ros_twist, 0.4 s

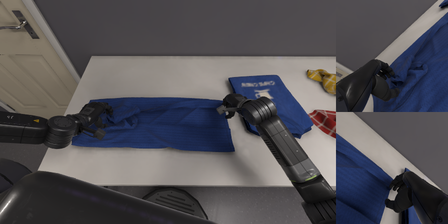R 512 -127 865, 11 2 -99, 96 25 12, 33, tips 15 23 124, 21 71 125, 4 71 125, -12 72 122, -27 73 109. L 334 355 881, 26 1 -96, -96 -5 -26, 39, tips 15 -20 125, 21 -74 125, 4 -74 126, -12 -74 122, -28 -77 109. Base. Head 15 54. Camera 65 21 1426, 55 15 -82, 26 -97 0

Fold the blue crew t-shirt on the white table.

right_twist: {linear: {x: -0.015, y: -0.059, z: 0.096}, angular: {x: -0.04, y: 0.13, z: 0.00}}
right_gripper: {position: 0.034}
right_thumb: {thumb_x: 0.000, thumb_y: 0.000, thumb_z: 0.000}
right_index: {index_x: 0.000, index_y: 0.000, index_z: 0.000}
right_middle: {middle_x: 0.000, middle_y: 0.000, middle_z: 0.000}
right_ring: {ring_x: 0.000, ring_y: 0.000, ring_z: 0.000}
right_little: {little_x: 0.000, little_y: 0.000, little_z: 0.000}
left_twist: {linear: {x: -0.006, y: 0.089, z: 0.090}, angular: {x: -0.01, y: 0.20, z: 0.04}}
left_gripper: {position: 0.040}
left_thumb: {thumb_x: 0.000, thumb_y: 0.000, thumb_z: 0.000}
left_index: {index_x: 0.000, index_y: 0.000, index_z: 0.000}
left_middle: {middle_x: 0.000, middle_y: 0.000, middle_z: 0.000}
left_ring: {ring_x: 0.000, ring_y: 0.000, ring_z: 0.000}
left_little: {little_x: 0.000, little_y: 0.000, little_z: 0.000}
cmd_vel: {linear: {x: 0.000, y: 0.000}, angular: {z: 0.000}}
head: {pan: 0.00, tilt: 0.00}
